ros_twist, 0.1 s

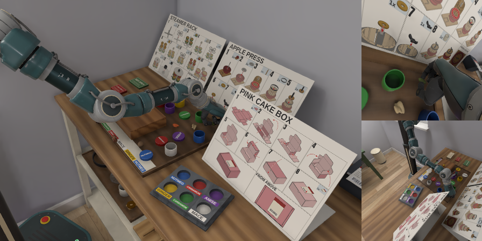R 581 -560 24, -1 -1 -100, 71 -71 0, 1, tips 18 34 106, 18 57 108, 7 43 70, -10 40 62, -21 39 56. Base. Camera -353 -976 812, 68 42 -60, 53 -85 1

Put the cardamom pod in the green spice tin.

twist: {linear: {x: 0.062, y: 0.177, z: 0.137}, angular: {x: 0.00, y: 0.00, z: 0.00}}
gripper: {position: 0.000}
thumb: {thumb_x: 0.000, thumb_y: 0.000, thumb_z: 0.000}
index: {index_x: 0.000, index_y: 0.000, index_z: 0.000}
middle: {middle_x: 0.000, middle_y: 0.000, middle_z: 0.000}
ring: {ring_x: 0.001, ring_y: 0.009, ring_z: -0.007}
little: {little_x: 0.000, little_y: 0.000, little_z: 0.000}
cmd_vel: {linear: {x: 0.000, y: 0.000}, angular: {z: 0.00}}
